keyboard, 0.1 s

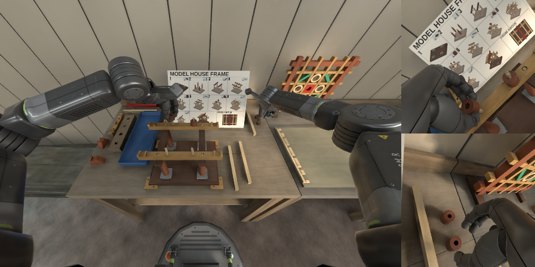R 347 517 568, 0 100 0, 71 0 70, 38, tips 15 20 125, 24 73 125, 6 73 125, -10 40 66, -22 39 60. L -110 339 382, 4 100 0, -25 1 -97, 18, tips 14 -29 125, 24 -61 125, 7 -64 125, -10 -42 58, -21 -41 53. Base. Head 0 45. Camera 1348, 0 75 66, 100 0 0

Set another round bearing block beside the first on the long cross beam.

R> x1 L> f3 x15
